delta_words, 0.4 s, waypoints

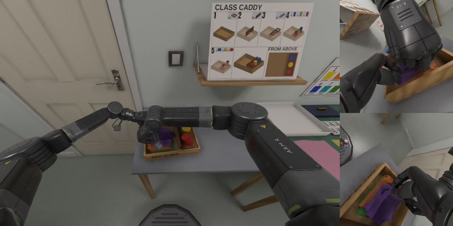R -97 539 348, 26 90 33, -94 32 -14, 0, tips 14 37 125, 24 51 125, 7 52 127, -10 43 56, -22 42 51. L -107 540 426, 32 95 4, -94 33 -13, 0, tips 15 -39 125, 25 -52 126, 6 -53 125, -10 -43 56, -22 -42 51. Base. Head 0 42. Camera 612, 0 70 72, 100 0 0

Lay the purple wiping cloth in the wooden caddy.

R left 3 down 7 tipleft 1t502519493i498494498m499490495r500500500l500500500 L left 3 down 7 tipleft 1t501483494i497508497m500506496r500500500l501501501 B500500500
